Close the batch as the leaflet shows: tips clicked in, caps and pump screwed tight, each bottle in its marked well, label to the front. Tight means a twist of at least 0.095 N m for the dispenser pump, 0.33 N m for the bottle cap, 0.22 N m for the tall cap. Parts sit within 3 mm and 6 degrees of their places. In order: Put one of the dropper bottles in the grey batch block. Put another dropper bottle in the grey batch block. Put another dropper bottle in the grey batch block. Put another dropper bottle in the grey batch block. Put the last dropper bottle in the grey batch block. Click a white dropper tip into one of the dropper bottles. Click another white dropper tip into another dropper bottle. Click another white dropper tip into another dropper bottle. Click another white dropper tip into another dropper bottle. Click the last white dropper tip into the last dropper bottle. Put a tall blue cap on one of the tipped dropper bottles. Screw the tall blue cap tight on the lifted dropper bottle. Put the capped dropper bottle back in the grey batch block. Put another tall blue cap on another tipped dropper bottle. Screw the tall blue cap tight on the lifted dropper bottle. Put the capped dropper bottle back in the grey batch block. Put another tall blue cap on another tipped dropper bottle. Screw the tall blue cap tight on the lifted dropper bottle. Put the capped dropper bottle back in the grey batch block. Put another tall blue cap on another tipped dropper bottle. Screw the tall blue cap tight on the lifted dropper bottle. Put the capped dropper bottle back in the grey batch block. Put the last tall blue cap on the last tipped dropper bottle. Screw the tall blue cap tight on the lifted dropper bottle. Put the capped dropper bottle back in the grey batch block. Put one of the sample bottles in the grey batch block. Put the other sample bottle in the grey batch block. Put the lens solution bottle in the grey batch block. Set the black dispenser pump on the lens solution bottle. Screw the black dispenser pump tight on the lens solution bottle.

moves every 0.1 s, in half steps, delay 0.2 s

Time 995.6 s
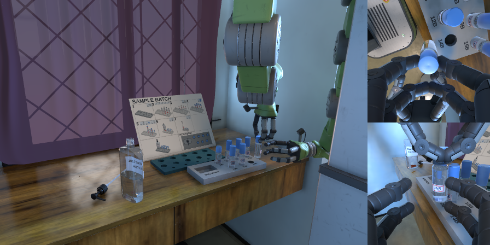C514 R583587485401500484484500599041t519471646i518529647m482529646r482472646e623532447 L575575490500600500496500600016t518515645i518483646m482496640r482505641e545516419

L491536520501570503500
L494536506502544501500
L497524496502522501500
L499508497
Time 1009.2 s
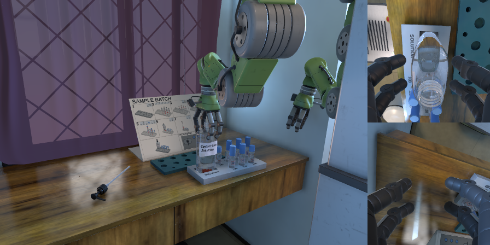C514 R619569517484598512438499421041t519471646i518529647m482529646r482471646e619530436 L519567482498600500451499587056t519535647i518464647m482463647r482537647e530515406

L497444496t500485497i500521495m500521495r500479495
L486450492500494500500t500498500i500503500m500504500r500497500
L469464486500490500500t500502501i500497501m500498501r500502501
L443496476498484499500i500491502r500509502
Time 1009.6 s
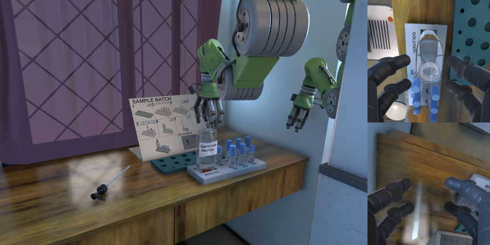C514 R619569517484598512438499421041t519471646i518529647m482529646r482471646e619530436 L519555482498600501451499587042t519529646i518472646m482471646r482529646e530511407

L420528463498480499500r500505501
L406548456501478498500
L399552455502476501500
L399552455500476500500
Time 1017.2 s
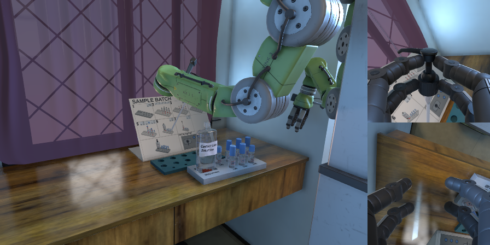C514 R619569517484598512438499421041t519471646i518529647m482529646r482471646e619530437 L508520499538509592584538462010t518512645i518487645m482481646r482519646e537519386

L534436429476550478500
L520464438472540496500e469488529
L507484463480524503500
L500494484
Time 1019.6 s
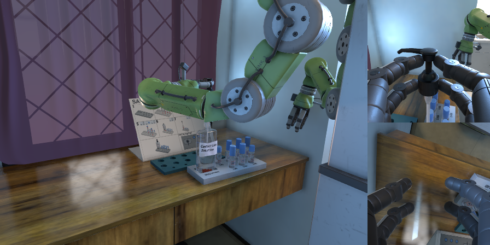C514 R619569517484598512438499421041t519471646i518529647m482529646r482471646e619530437 L519527481573500568568502427011t518513646i518486645m482480646r482520646e532520391

L501562498i499518492m499528487r499472487
L501532498i499517493m499528487r499472487
L502510496i499517492m499528487r499473487
L502500496t501493497i499510496m499521491r499480491
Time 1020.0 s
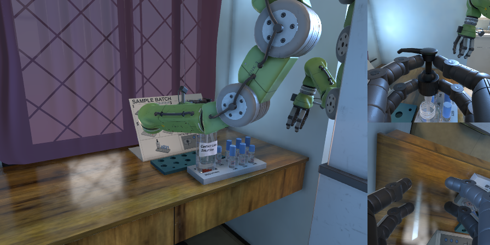C514 R619569517484598512438499421041t519471646i518529647m482529646r482471646e619530437 L518545481573499568568502427010t518512646i518487645m482481646r482519646e530523392

Li499510496m499521491r499480491
L501500498i499510496m499522491r499479492
L501512498i499510496m499521491r499479492
L500524500
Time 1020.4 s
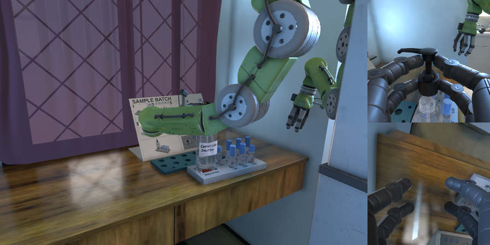C514 R619569517484598512438499421041t519471646i518529647m482529646r482471646e619530437 L519546481573500568568502427010t519512646i518486645m482480646r482520646e530523393

L500528500
L501526498
L502516496
Lt500492497i499511496m499524490r499476490
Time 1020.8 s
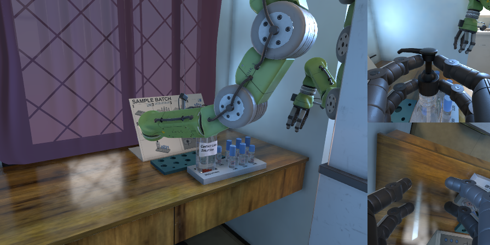C514 R619569517484598512438499421041t519471646i518529647m482529646r482471646e619531437 L518550482573500568568502427011t519513646i518486645m482481646r482520646e529524393

L502508496497500501500t499492496i500511494
Lt499491495i500514493m500526489r500474489
hold
hold
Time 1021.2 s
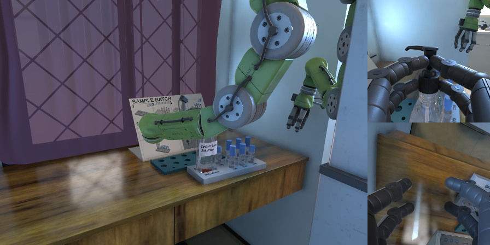C514 R619569517484598512438499421041t519471646i518529647m482529646r482471646e619530437 L519551482573500568568502427000t519508644i518492643m482481646r482520646e528524394

L502498496t500492496
L502486496
L501476498i500513494m500527488
L498472499i500510495r500473488
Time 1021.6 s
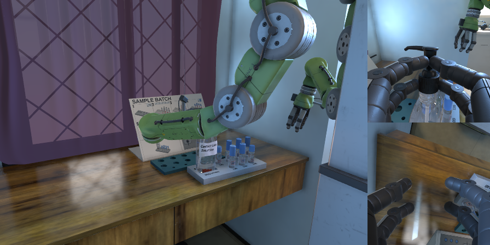C514 R619569517484598512438499421041t519471646i518529647m482529646r482471646e619531437 L519551481573500568568502427000t518507643i518493643m482481646r482520646e529524394

L499482497i500509496
hold
L502498496
Lr500472488
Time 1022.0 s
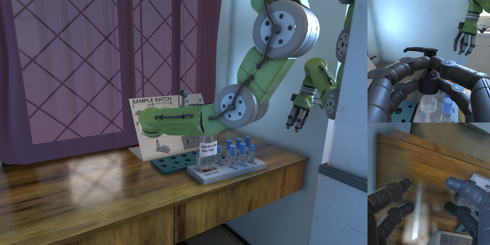C514 R619569517484598512438499421041t519471646i518529647m482529646r482471646e619531437 L519547482573500568568501427000t518506643i518495642m482481646r482520646e530523393

hold
L499502497499500502500i500510495r500473488
L499512497
L497524496
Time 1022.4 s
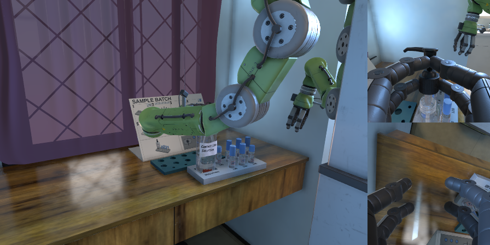C514 R619569517484598512438499421041t519471646i518529647m482529646r482471646e619531437 L519547482573500568568501427000t518506643i518495642m482481646r482520647e530523393

L499530497
L499528497
L501516498498500504500
L502514496
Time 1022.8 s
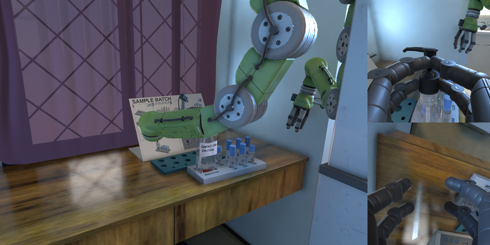C514 R619569517484598512438499421041t519471646i518529647m482529646r482471646e619530437 L518551481573500568568502427000t518506643i518495641m482481646r482520647e529524393

Lm500526489r500473489
L501512498
L501510498
L501500498
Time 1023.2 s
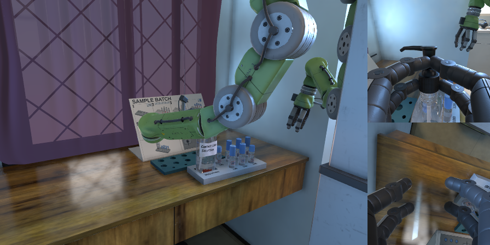C514 R619569516483598512438499421041t519471646i518529647m482529646r482471646e619530437 L518552481573501568568503427000t518506643i518495641m482481646r482520647e528524394

L502490496
L501478498500500500500
L501472498t500495498i500507497m500523491r500477491
L501482498t500497499i500503499m500519493r500481493
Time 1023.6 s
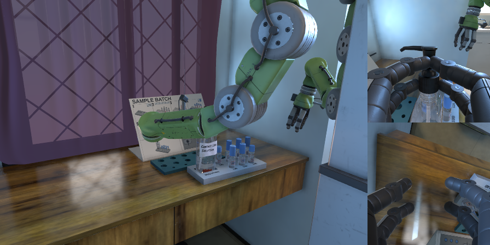C514 R619570517484598512438499421041t519471646i518529647m482529646r482471646e619531437 L518551481573502568568502427000t518506643i518495641m482481647r482520647e529524393

hold
hold
Li500505498m500521492r500479492
Lt500494497i500507497m500523490r500477491
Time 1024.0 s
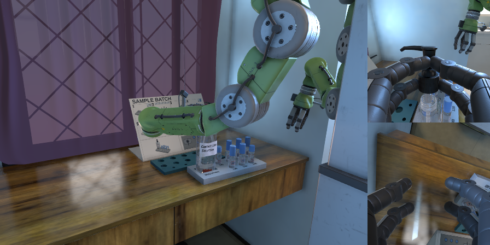C514 R619569517484598512438499421041t519471646i518529647m482529646r482471646e619531437 L518547481573501568568502427000t518507643i518495641m482480647r482520647e530523393

Lt500493496i500509496m500525489r500475489
L501506498501500498500t500495497i500506497m500522491r500477491
L501518498t500497499i500503499m500519493r500481493
L501528498501500498500
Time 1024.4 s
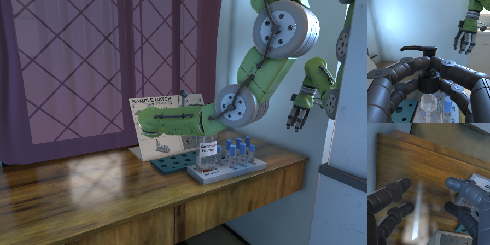C514 R619569517484598512438499421041t519471646i518529647m482529646r482471646e619530437 L518548482573501568568502427000t518507643i518495641m482481647r482520647e530523393

L501528498
L501520498t500495498i500505498m500522492r500478492
L502516496t500494497i500508496m500524490r500476490
Lt500493496i500509495m500525489r500475489
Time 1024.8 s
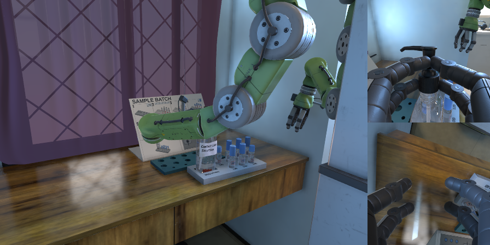C514 R619569517484598512438499421041t519471646i518529647m482529646r482471646e619530437 L518552482573499568568502427000t518507644i518495642m482481647r482520647e528524394

Lt500494497i500508496m500523490r500476490
Li500507497
L502512496
Lt500502500i500498501m500513495r500486495
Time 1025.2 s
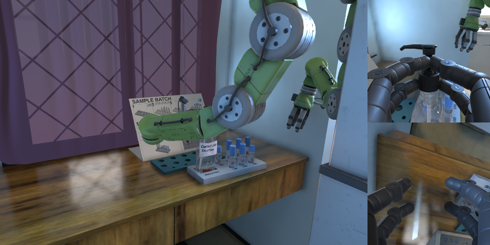C514 R619569517483598512438499421041t519471646i518529647m482529646r482471646e619530437 L518552482573499568568502427000t518506643i518495642m482481647r482520647e528524394

Lt500507502i500491503m500506498r500493498
Li500491503
L501504498t500502501i500496501m500510497r500489497
L501488498t500493497i500509496m500520493r500480493
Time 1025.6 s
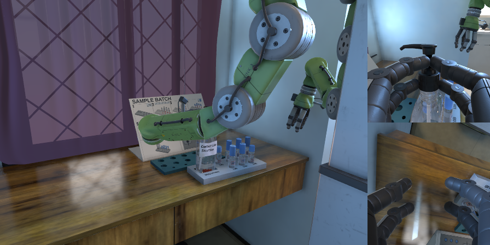C514 R619569517484598512438499421041t519471646i518529647m482529646r482471646e619531437 L518552482573499568568502427000t518509644i518493643m482480647r482520647e528524394

L502478496t500487494i500518491m500527488r500473488
L501472498t500488495
L501476498t500495498i500507497m500523491r500477491
Lt500503501i500497502m500513496r500487496
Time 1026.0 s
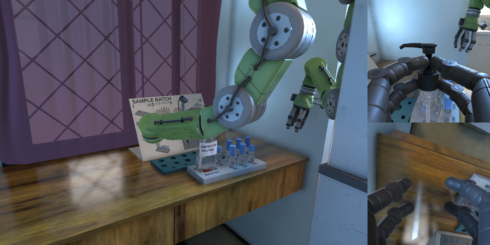C514 R619569517484598512438499421041t519471646i518529647m482529646r482471646e619531437 L518551482573500568568501427000t518507642i518494641m482480647r482520647e529524393

Lt500507503i500491504m500506498r500494498
hold
Lt500502501i500497501m500511497r500489497
Lt500493497i500510496m500520493r500480493
